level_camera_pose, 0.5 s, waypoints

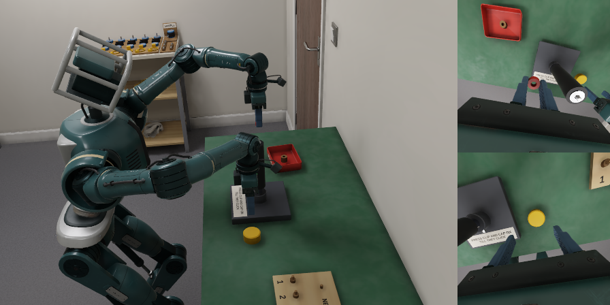R 1 874 1123, 0 100 0, 3 0 -100, 78. L 48 739 1398, 0 100 0, 3 0 -100, 23. Base. Camera 1015, -4 52 85, 100 8 0
R500718531500600500503500400078 L512685599500600500503500400023 B500500500

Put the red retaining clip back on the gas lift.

R500736528500600500503500400078 L509681575500600500503500400000
